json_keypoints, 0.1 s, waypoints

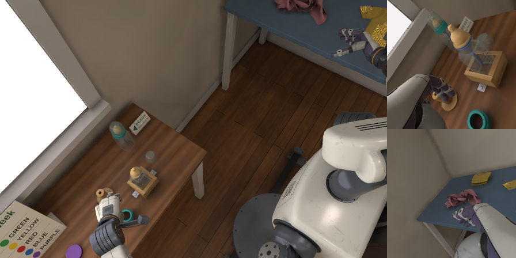R 250 -549 288, 86 17 -48, 19 -98 0, 96, tips 15 -12 123, 21 106 124, 4 106 125, -13 107 122, -28 104 102. L 551 380 113, 5 5 -100, -83 55 -2, 66, tips 15 -7 124, 24 -88 126, 6 -88 125, -10 -40 66, -21 -39 60. Base. Camera 214 330 1083, 29 -33 -90, -80 -60 -5
{"right": {"points": [146.4, -568.7, 346.1, 238.5, -491.8, 288.1, 260.8, -605.6, 288.6], "thumb": [14.9, -12.0, 123.1], "index": [21.1, 105.6, 124.2], "middle": [3.9, 106.3, 125.3], "ring": [-12.6, 106.7, 121.6], "little": [-28.2, 104.3, 102.2]}, "left": {"points": [544.5, 373.7, 232.5, 515.1, 403.7, 112.2, 587.1, 356.2, 113.6], "thumb": [15.3, -6.5, 124.3], "index": [23.8, -88.0, 125.6], "middle": [6.1, -87.6, 125.4], "ring": [-9.9, -40.2, 66.1], "little": [-21.3, -38.8, 59.7]}, "base": [0.0, 0.0, 0.000]}

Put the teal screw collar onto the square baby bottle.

{"right": {"points": [146.5, -568.5, 346.2, 238.6, -491.7, 288.1, 260.9, -605.5, 288.7]}, "left": {"points": [547.1, 376.4, 206.4, 514.0, 403.2, 86.1, 588.1, 357.6, 87.0], "thumb": [15.4, -5.8, 124.4], "index": [23.9, -87.8, 125.6], "middle": [6.2, -89.0, 125.3], "ring": [-10.0, -40.3, 65.6], "little": [-20.5, -38.8, 58.9]}, "base": [-0.2, 0.0, 0.000]}
